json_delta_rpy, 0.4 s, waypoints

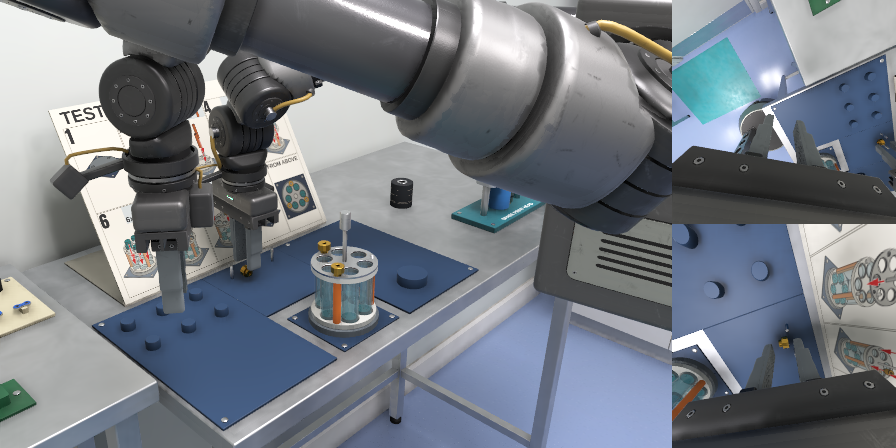R 606 48 19, 1 -1 -100, 96 -26 1, 28. L 451 330 145, 0 0 -100, 67 -74 0, 29. Base. Camera -13 726 492, 51 -76 -42, -83 -56 1

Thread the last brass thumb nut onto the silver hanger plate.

{"right": {"position": {"x": 0.3, "y": 0.1, "z": -19.4}, "rotation": {"roll": 0.4, "pitch": 1.0, "yaw": -0.5}}, "left": {"position": {"x": 0.4, "y": 0.1, "z": -0.2}}, "base": {"forward": 0.1, "left": 0.0, "turn_left": 0.0}}
